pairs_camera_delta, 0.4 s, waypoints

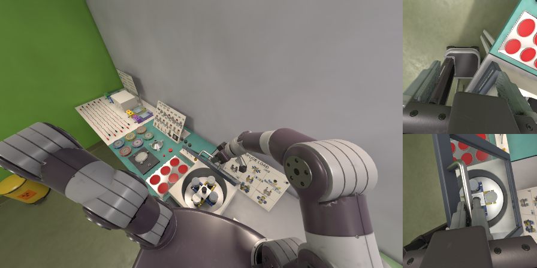R 66 124 662, -47 43 77, 65 -43 63, 12. L -424 308 626, -1 68 73, 43 -66 62, 94. Base. Camera 1849, 0 -68 -73

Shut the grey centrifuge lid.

R: position x=-53 y=+83 z=-9 rotation rx=-9.3 ry=-3.8 rz=+1.7 grip=-3 | L: position x=+0 y=+0 z=-1 rotation rx=+0.1 ry=+0.0 rz=+0.0 | base forward=+0 left=+0 turn_left=+0.0
